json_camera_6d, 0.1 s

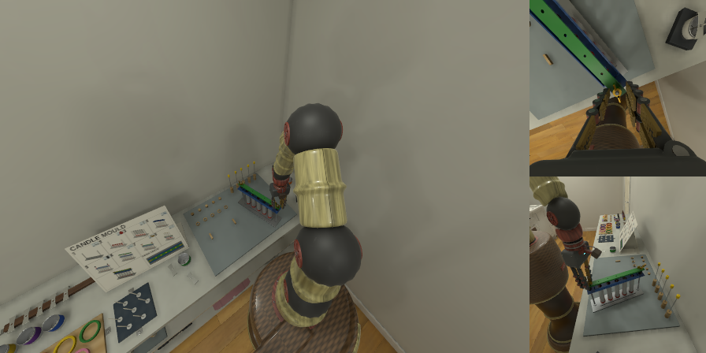R 73 156 975, 0 65 76, 97 -20 17, 34. Base. Camera 1057, 0 -65 -76
{"arm": {"position": [0.073, 0.156, 0.975], "rotation": [-0.261, -0.734, 0.627, 0.965, -0.199, 0.169], "gripper": 0.034}, "base": [0.000, 0.000, 0.000]}

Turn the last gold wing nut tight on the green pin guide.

{"arm": {"position": [0.073, 0.155, 0.977], "rotation": [-0.415, -0.691, 0.592, 0.910, -0.315, 0.270], "gripper": 0.045}, "base": [0.000, 0.000, 0.000]}
